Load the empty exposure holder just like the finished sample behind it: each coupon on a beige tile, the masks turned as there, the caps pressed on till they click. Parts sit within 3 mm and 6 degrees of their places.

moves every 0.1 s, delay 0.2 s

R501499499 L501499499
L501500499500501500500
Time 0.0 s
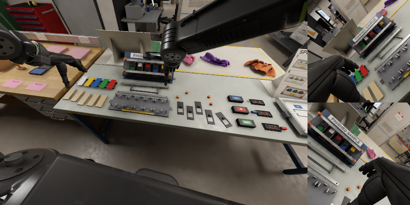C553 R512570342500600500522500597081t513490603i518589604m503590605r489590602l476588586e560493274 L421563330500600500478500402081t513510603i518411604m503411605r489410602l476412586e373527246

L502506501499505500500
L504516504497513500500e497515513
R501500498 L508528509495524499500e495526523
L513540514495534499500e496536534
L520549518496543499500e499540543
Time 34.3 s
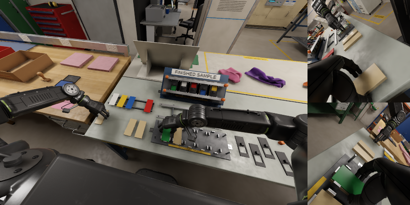C553 R514627301499600501402499522035t513517604i520565605m505565605r491536547l482535542e605565272 L419631326500600500401500517049t513492604i520430605m505430605r492466556l482468550e375554271

Rt499500500i500500501m500499500
Rt500499500i500501500m500501500 L501499500t500495500m500505500
Rt500499500i500502500m500502500 Lt500496500i500505500m500505500
Rt500498500i500502500m500502500 Lt500496500i500505500m500505500
R501498499t500498500i500503500m500503500 Lt500501500i500505500m500501500
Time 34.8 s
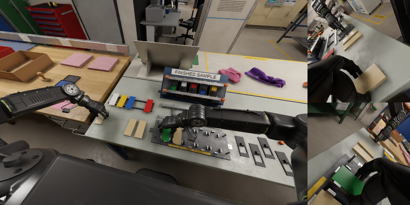C553 R514627301499600501402499522038t512515604i520566605m506566605r491536547l482535542e605565272 L419631326500600500401500517040t513487604i520434605m505435605r492466556l482468550e375554271

R501491499t500495500i500504500m500504500r500500501l500499503e500490503 Lt500497500i500501500m500501500
R503483499t500495500i500503500r500498505e503487501 Lt500490499i500503499m500504499r500500498l500499499
R513478500500502500500i500501500m500501500r500499504l501498505 Lt501483497i500505499m500506498l501500498
R527476502500504500500l501499502 L501498498i499506499m500507498r500500497
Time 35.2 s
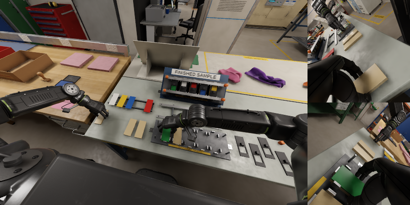C553 R514626302499600501403499522045t512512604i520570605m506570605r491536548l481534544e605563272 L419631327500600500401500517038t513487605i520437606m505437606r492466556l482468550e375554271

R547478505500508500500r500498503l500500501 L501489498t501484497i499508499m500509498l501500498
R563481507500511500500r500498503l500500501 L505479497i499509498r500500498l501500498
R574484508500513500500 L519466494r500500498
R580487508500514500500 L538460490500500499500r500500498l500500498
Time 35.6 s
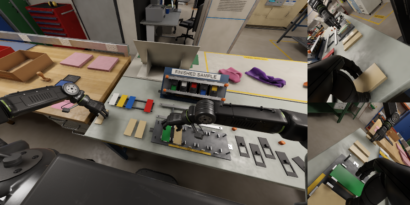C553 R524618303500600501404499527048t512509604i520570605m506570605r491533553l482533547e614558263 L420629326500600500402500517035t513485604i520437605m506437605r492466553l483467547e375553270

R583488509500514500500r500501501l500500501e526487442 L559464485500501497500
R584490509499514499500l500500501e521488445 L574472481r500500498l500500498
R584490510499514499500r500501501l500500501e516488450 L583483478500501496500
R584491510499515499500l501500501 L588491477500501496500
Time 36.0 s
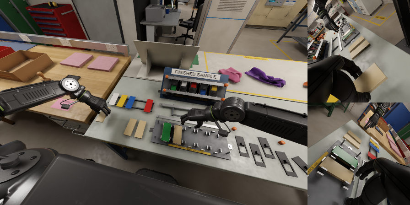C553 R548614306499600501409499542048t512509604i520570605m506570605r491533555l482533548e623554245 L432618324501600500402501518035t513485604i520438605m506437606r492466551l482467545e374552270

R584490510500515500500l501500501 L589495476500501495500i499507499r500499498l500499499e519520537
R584490509500515500500 L590497476500501495500
R579490508500514500500l500500501 L590498475500501495500
R572491508500512499500 L591499475500501495500
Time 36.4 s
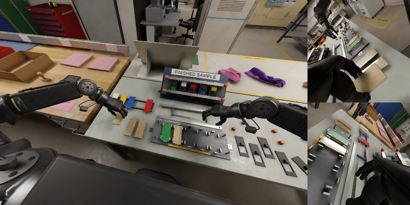C553 R574612309499600500417499556048t512509604i520570605m506570605r491534555l482533549e626552231 L459616317504600500402504519035t513485604i520437605m506437606r492466549l482467544e379558281

R558493506500510499500 L591499475500501495500
R542495505500507499500 L591499475500501495500e557530552
R525497502500505499500 L591499475500501494500e566527550
R512498500 L591498475e572528545
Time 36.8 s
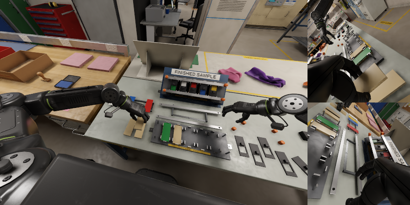C553 R596609312499600500425499566048t512509604i520570605m506570605r491534555l482533550e626551226 L487616310508600500402508520035t513485604i519437605m506437606r492465548l482466543e393567297

L590499475500501495500e579527538
L589501475500500495500e583527530
L586505476500500495500
L579509478500500495500
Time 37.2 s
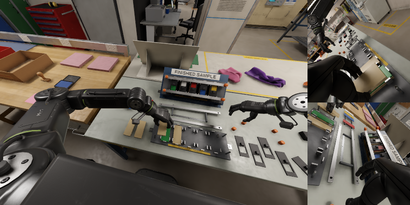C553 R601609312500600500427500568048t512509604i520570605m506570605r491534555l482533550e626551226 L512615304512599499403512521035t513485604i519437605m506437606r492465548l482466543e411574308

L561513483
L542516487
L522513492501500498500
hold
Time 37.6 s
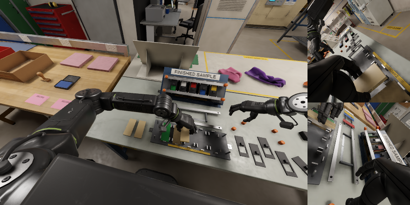C553 R601609312500600500427500568048t512509604i520570605m506570605r491534555l482533550e625551226 L537618297516599499403516521035t513485604i519437605m506437606r492465548l482466543e434581313

L503503498
hold
hold
hold
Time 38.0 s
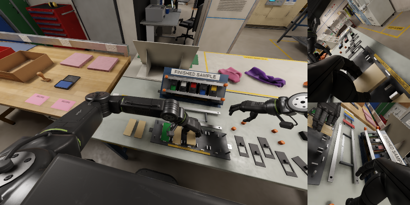C553 R601608312500600500427500568048t512509604i520570605m506570605r491534555l482533550e626551226 L543621296517599499404517521035t513485604i519437605m506437606r492465548l482466543e440584313

hold
hold
R498499500 L498499500
R497499500 L497499500
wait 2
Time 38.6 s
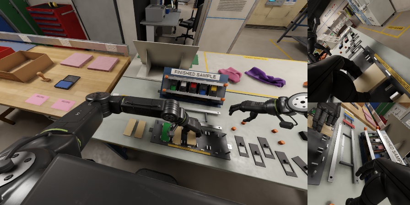C553 R600608313500600500427500568048t512509604i520570605m506570605r491534555l482533550e626551226 L543621296517599499404517521035t513485604i519437605m506437606r492465548l482466543e440584313

hold
hold
L499504498501500500500
L498509497502500500500
L498509497
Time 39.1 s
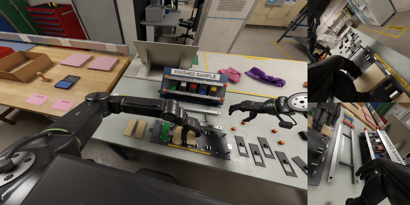C553 R600608313500600500427500568048t512509604i520570605m506570605r491534555l482533550e626551226 L543621296517599499404517521035t513485604i519437605m506437606r492465548l482466543e440584313

L498506497
L497503497
L496501495
L495500496501500501500
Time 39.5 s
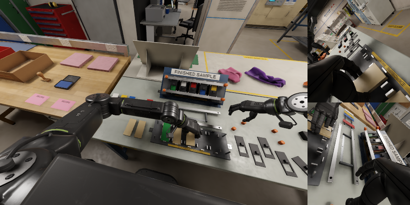C553 R600608313500600500427500568048t512509604i520570605m506570605r491534555l482533550e626551226 L543624295517599501404517521035t513485604i519437605m506437606r492465548l482466543e439586312

L494500497501500503500
L496501498501500507500
L499501498501500512500
L501503499500500514500
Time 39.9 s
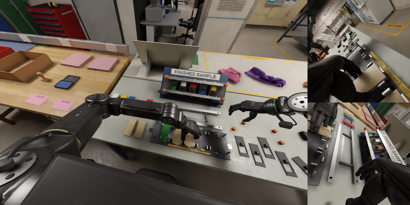C553 R600609313500600500427500568048t512509604i520570605m506570605r491534555l482533550e625551226 L541624295514599502403514521035t512484604i519437605m506437606r492465548l482466543e439585312

L502504499500500513500t503485497i500509499m499509497r500499499l500499500
L502507499
L501510499
L500508499
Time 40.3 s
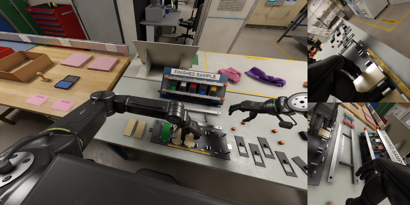C553 R600609313500600500427500568048t512509604i520570605m506570605r491534555l482533550e625551226 L542626295501600502402500521035t513485604i520437606m505437606r492465547l482466543e446583313

L499505499501500501500
hold
L499500499
L499500499500500500500
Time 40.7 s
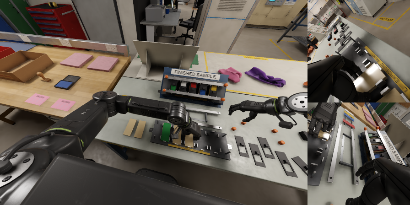C553 R600608313500600500427500568048t512509604i520570605m506570605r491534555l482533550e626551226 L542628295499600502402499521035t513485604i520437606m505437605r492465547l482465543e447583313

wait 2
L499497499
L499493499500500499500
L499487500500500494500
L499482501500500488500
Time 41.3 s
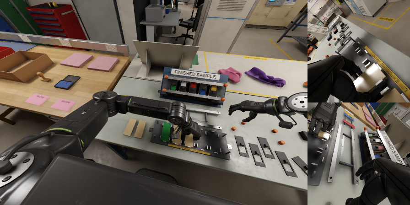C553 R600609313500600500427500568048t512509604i520570605m506570605r491534555l482533550e626551226 L542628295499600502402499521035t513485604i520437606m505437605r492465547l482465543e447583313

L498482501500500485500
L498484501499501485500
hold
L499494501500500494500
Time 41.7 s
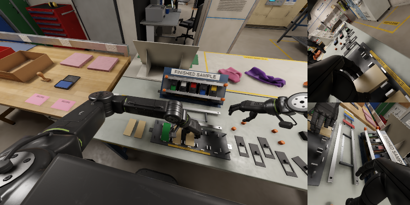C553 R600608313500600500427500568048t512509604i520570605m506570605r491534555l482533550e626551226 L543622295513599502403512522035t514486605i520438606m505438605r492465547l482465543e442584313

hold
Lt500483496i500507498m500507498r499499500l500499499
L499499499
hold
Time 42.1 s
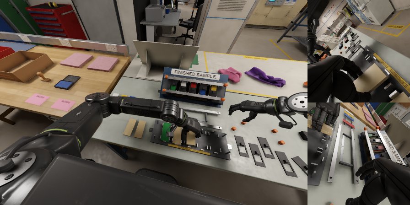C553 R600609313500600500427500568048t512509604i520570605m506570605r491534555l482533550e625551226 L543621296518598502404517522035t514486604i520438606m505438605r492464547l482465543e439585312

hold
hold
L499504499500500501500
L499509499500499502500
L499509498
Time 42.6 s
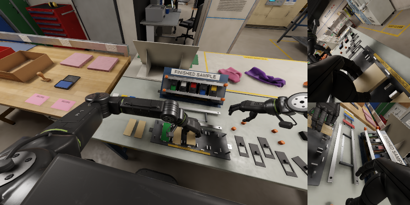C553 R600608313500600500427500568048t512509604i520570605m506570605r491534555l482533550e626551226 L543621296518598502404517522035t513485604i520437605m505437605r491464547l481465542e439585312

L499506498
L497503497
L496501496
L494500496
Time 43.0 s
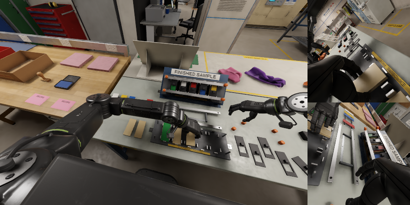C553 R600608313500600500427500568048t512509604i520570605m506570605r491534555l482533550e625551226 L543624295516599502403515521035t513485604i520437605m505437605r491464547l481465542e440586311

L494500497500500502500
L496500498500500507500
L499501498500500512500e518487508
L501502499501501514500
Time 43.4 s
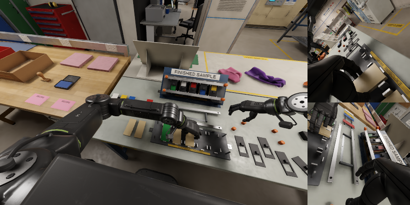C553 R600609313500600500427500568048t512509604i520570605m506570605r491534555l482533550e625551226 L541624295515599502403514521035t512485604i520437605m505437605r491464547l481465542e440586311

L502504499501501513500t502485498i499509499m500509498
L502507499
L501510499500500505500
L500509499
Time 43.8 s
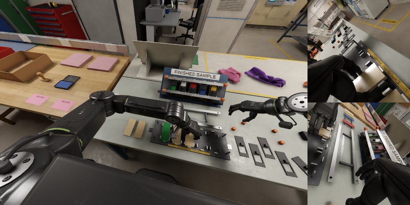C553 R600609313500600500427500568048t512509604i520570605m506570605r491534555l482533550e625551226 L542625295503600502402502521035t513484604i520437605m505436605r491464547l481465542e444583313

hold
hold
hold
Lt502487497i499505499m500506498
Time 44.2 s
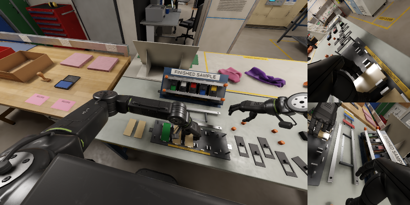C553 R600609313500600500427500568048t512509604i520570605m506570605r491534555l482533550e626551226 L542628295499600502402498521035t513485605i520438605m505437605r491464547l481465542e447583313

L499499499t501496500i500502500m500502500
Lt500501500i500499500m500499500
Lt500501500i500498500m500498500
Lt500501500i500498500m500498500
L499498499t500502500i500497500m500497500
L499490499t500505500i500494500m500495500r500501501l500501501
R497499499 L497481500m500495500r500500503l501502502
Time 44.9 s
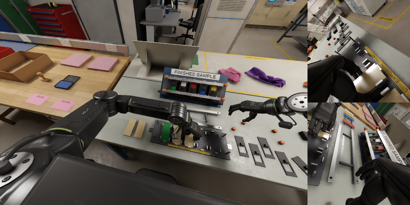C553 R600609313500600500427500568048t512509604i520570605m506570605r491534555l482533550e626551226 L542628295499600502402498521040t513488605i520436605m505435606r491464547l481465542e447583313

R489500499500499500500 L489473505t500503500r500501504l500501503
R477500499500498500500 L477469512500499500500l501501505
R457502498500496500500 L459472523500498500500r501502504
R439503498500494500500 L443479532500497500500t500499500r500501504l500500503
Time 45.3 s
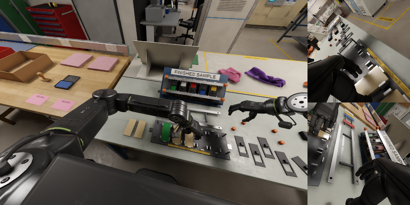C553 R599609313500600500427500568048t512509604i520570605m506570605r491534555l482533550e625551227 L541623295499600502402498521049t513492605i520430605m505430606r491465550l482466545e445580315

R423504498500492500500e497502526 L432487538500497500500r500501503
R413505497500491500500e495501535 L426493541499497500500l500500501
R409505497501491500500e492500543 L424496542499497500500r500500501
R407505497501490501500 L423498543499496500500
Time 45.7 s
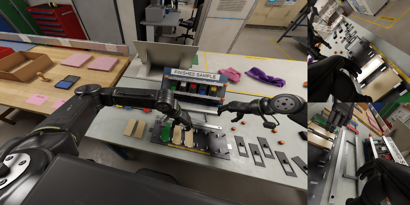C553 R580610313500600500422500563048t512509604i520570605m506570605r491534555l482533550e625552233 L524616305499600503402499518049t513492605i520430605m505430606r491466555l482466549e425574314

R407505497501490501500 L423499543499496500500l500500501
R406505496500490501500 L423500543499496500500
R406505496500491501500 L423500543e452482470
R406505496500491501500 L423500543500497500500l501501500e457481470
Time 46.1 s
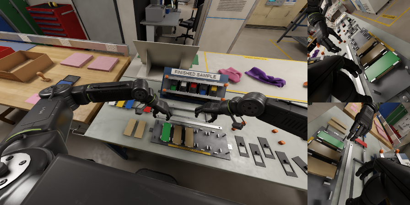C553 R552612312500600500416500554048t512509604i520570605m506570605r491534555l482533550e620553250 L501615319499600501401499514049t513492605i520430605m505430606r491466555l482467550e404569305

R407506497500491501500 L423500543500496500500
R407506497501491501500 L423500543500496500500
R407506497501491501500e436515562 L424500543500496500500
R406506497501491501500e430513557 L424500542500496500500
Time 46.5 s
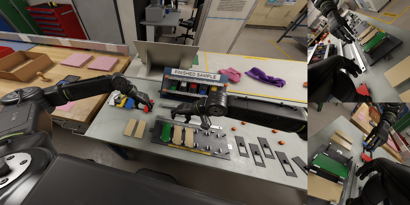C553 R526614311500600499412501547048t512509604i520570605m506570605r491534555l482533550e611555267 L480616331500600501401500512049t513492605i520430605m505430606r491466555l482467550e394565298

R407506497501490500500 L425500542500496500500
R408506497501491500500 L425501541499496501500
R412508496501491501500 L429504539
R419510496501492501500 L436507535500497501500
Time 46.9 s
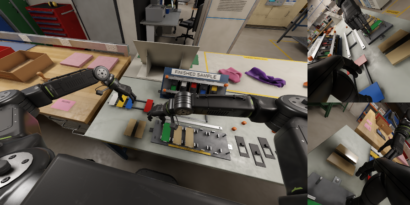C553 R493616311501600500407501536048t512509604i520570605m506570605r491534555l482533550e584560289 L453616347501600500400501507049t513492605i520430605m505430606r492466555l482467550e387562291

R436512497501494501500 L452511527
R454512498501496501500 L467513518
R474509498 L483510509500499501500
R488505499e486501502 L493506504
